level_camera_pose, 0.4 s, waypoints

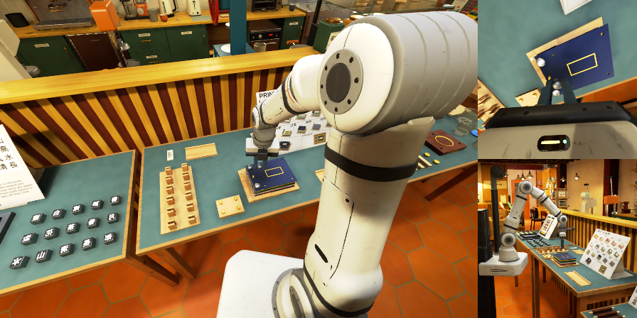R 80 552 450, 1 100 0, 100 -1 -3, 19. Base. Head 9 49. Camera 667, 0 75 66, 100 0 0
R520638363501600500600499497019 B500500500 E500500

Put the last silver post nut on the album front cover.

R515646360500600500600500504000
